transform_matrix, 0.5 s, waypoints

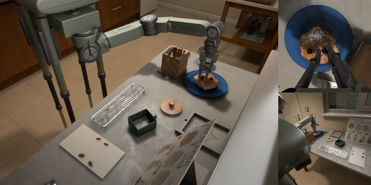R 703 393 55, 0 0 -100, -89 -46 0, 20. Base. Camera 1089 -464 711, -53 52 -67, 69 72 1
matrix: 0.456 -0.890 0.002 0.703 -0.890 -0.456 -0.003 0.393 0.004 0.000 -1.000 0.055; gripper: 0.020
base: 0.000 0.000 0.000

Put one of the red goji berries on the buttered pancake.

matrix: 0.457 -0.890 0.005 0.703 -0.890 -0.457 -0.005 0.392 0.007 -0.002 -1.000 0.070; gripper: 0.029
